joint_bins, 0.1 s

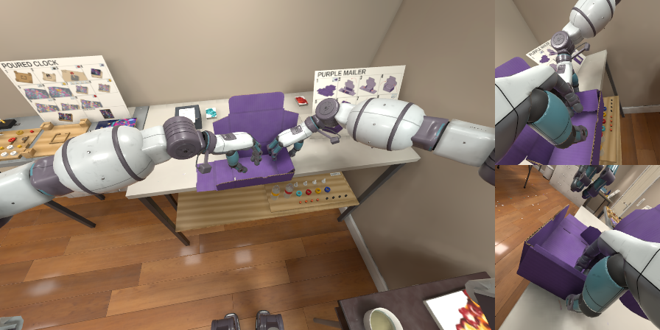R joints 80 53 -89 89 125 -52 -82, 647 -189 890, 4 18 -98, -8 98 17, 42, tips 22 27 153, 30 89 155, 6 89 155. L joints 70 48 -75 124 60 -40 18, 526 -39 1003, 0 -31 -95, -50 82 -27, 28, tips 21 -34 153, 30 -82 155, 6 -82 155. Torso joints 541. Base. Head -4 53. Camera 139 -6 1511, 60 -4 -80, -7 -100 0

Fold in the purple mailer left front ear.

128 128 128 128 128 128 128 57 128 128 128 128 128 128 128 128 128 123 132 132 128 129 134 136 70 128 131 128 128 125 128 128 125 128 128 128 128 128 128 128
